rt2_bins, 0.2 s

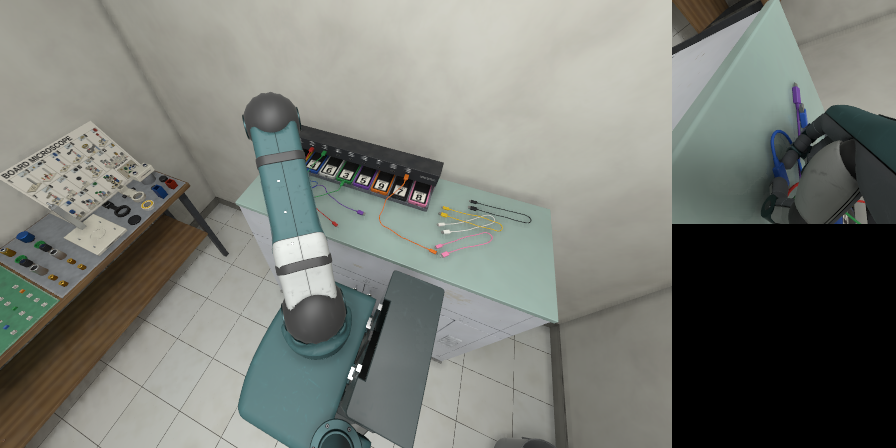R 399 -431 0, -14 -46 -88, 95 -32 1, 6, tips 17 32 107, 18 60 108, 6 46 63. Base. Head -66 55. Camera -31 108 784, 23 -52 -82, -91 -41 0

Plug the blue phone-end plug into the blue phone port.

0 129 127 129 100 138 150 236 128 128 128 128 128 128 128 128 128 128 128 128 128 128
